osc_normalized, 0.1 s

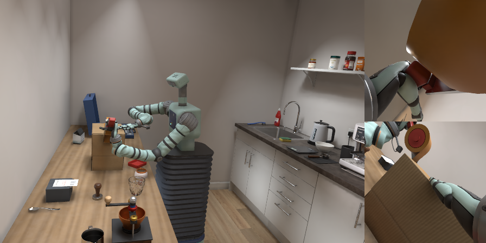R 432 0 203, 44 13 -89, 86 23 46, 23, tips 40 89 62, 22 120 82, 3 129 86. L 590 301 386, 83 0 55, 55 0 -83, 17, tips -26 2 92, 16 -26 67, 4 -28 68. Base. Camera 635 1809 733, -31 -92 -21, -95 30 9

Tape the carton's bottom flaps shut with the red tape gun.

[0.000, 0.000, 0.000, 0.000, 0.000, 0.000, 0.79, 0.000, 0.000, 0.000, 0.000, 0.000, 0.000, 0.000, 0.008, -0.006, 0.000, -0.072, 0.027, 0.092, -0.004, 0.001, 0.72, 0.000, 0.000, 0.000, 0.000, 0.000, 0.000, 0.000, 0.000, 0.000, 0.000, 0.000, 0.000]
